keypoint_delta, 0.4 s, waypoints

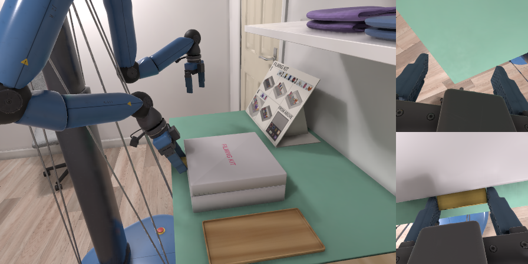R -82 428 692, 44 90 5, 12 0 -99, 70. L -31 330 1197, 0 100 0, -54 0 -84, 94. Base. Camera 517, -3 43 90, 100 6 0

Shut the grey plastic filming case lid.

R500505501497503494496502503 L499500500503500504499500497 B500500500
